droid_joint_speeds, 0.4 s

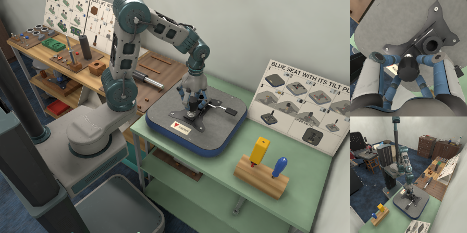R joints -2 27 8 125 0 47 53, 500 -125 160, -1 0 -100, 20 -98 0, 61, tips 0 -40 157, 40 0 158, 0 40 158, -40 0 158. Torso joints 585. Base. Camera -169 -617 921, 52 46 -72, 68 -73 2

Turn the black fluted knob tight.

[0.30, -0.45, -0.05, 0.07, 0.00, -0.02, -1.97, 0.62, 0.000, 0.000, 0.000, 0.000, 0.000, 0.000, 0.000, 0.000, 0.000, 0.000, 0.000, 0.000, 0.000, 0.000, 0.000, 0.000]
